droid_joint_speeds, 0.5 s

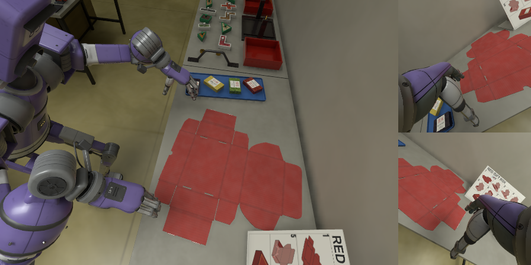R joints 97 54 -27 119 62 -107 41, 518 -261 975, 0 0 -100, 100 0 0, 96, tips 15 -12 123, 21 106 124, 4 106 125, -13 107 122. L joints 104 37 -39 113 51 -110 48, 558 161 960, 0 0 -100, -100 0 0, 96, tips 15 12 123, 21 -106 124, 4 -106 125, -13 -107 122. Torso joints 278. Base. Camera 674 -378 1528, -2 55 -83, 99 13 6

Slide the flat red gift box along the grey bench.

[-0.14, -0.08, -0.22, -0.23, -0.63, 0.67, -0.05, 0.00, 0.000, 0.000, 0.000, 0.000, 0.000, 0.000, 0.000, 0.000, 0.000, 0.000, 0.000, 0.000, -0.13, 0.03, -0.16, -0.28, -0.46, 0.86, -0.20, 0.00, 0.000, 0.000, 0.000, 0.000, 0.000, 0.000, 0.000, 0.000, 0.000, 0.000, 0.000, 0.000, 0.000, 0.000, 0.000, 0.000]
